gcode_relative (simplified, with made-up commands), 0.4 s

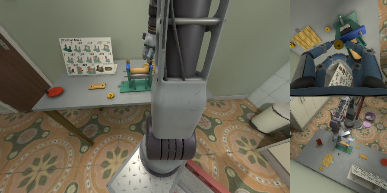R 656 -358 192, 17 5 -98, -27 96 0, 34, tips 18 -25 146, 18 25 147, -18 5 145, -18 -4 145. Base. Head -51 47. Camera 291 128 480, 43 -53 -73, -78 -62 0

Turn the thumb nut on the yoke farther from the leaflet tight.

G91 G1 X0.0 Y0.0 Z0.0 A0.0 B0.0 C0.0 S22.5
M100 (thumb) 0.1 6.2 -0.3
M100 (index) 0.0 -6.7 -0.1
M100 (middle) 0.0 41.7 35.8
M100 (ring) 0.0 -42.1 34.0
